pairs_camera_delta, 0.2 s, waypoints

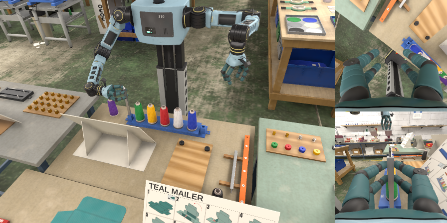R -245 -100 1338, 95 14 -27, -30 64 -71, 7, tips 18 -13 130, 19 11 130, -19 11 130, -19 -12 130. L 313 -156 1116, 7 77 64, -93 28 -23, 48, tips 19 32 131, 19 -32 131, -19 -32 131, -19 32 131. Base. Camera 968, -7 -77 -64

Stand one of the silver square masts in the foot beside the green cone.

R: position x=+1 y=+7 z=+6 rotation rx=+0.0 ry=+0.0 rz=+0.1 grip=-7 thumb thumb_x=+0 thumb_y=+18 thumb_z=-8 index index_x=+1 index_y=-31 index_z=-20 middle middle_x=+1 middle_y=-32 middle_z=-22 ring ring_x=+1 ring_y=+32 ring_z=-21 | L: position x=+0 y=+0 z=+0 grip=-1 thumb thumb_x=+0 thumb_y=+1 thumb_z=+0 index index_x=+0 index_y=+1 index_z=+0 middle middle_x=+0 middle_y=+0 middle_z=+0 ring ring_x=+0 ring_y=+0 ring_z=+0 | base forward=+0 left=+0 turn_left=+0.0
